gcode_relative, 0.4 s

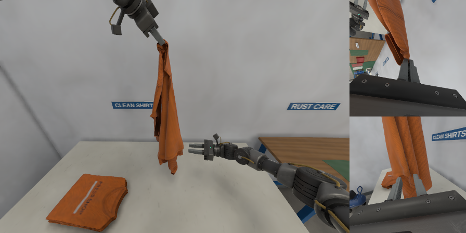R 660 -72 345, 18 98 -10, 98 -17 4, 30. L 677 74 869, 65 -44 -62, 76 41 51, 3. Base. Head 2 30. Camera 141 3 853, 86 3 -50, 3 -100 0

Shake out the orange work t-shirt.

T1 G91 G1 X16.3 Y8.4 Z-2.9 A-0.1 B0.1 C8.3 S27.3
T2 G91 G1 X0.0 Y0.0 Z0.0 A0.0 B0.0 C0.0 S3.2
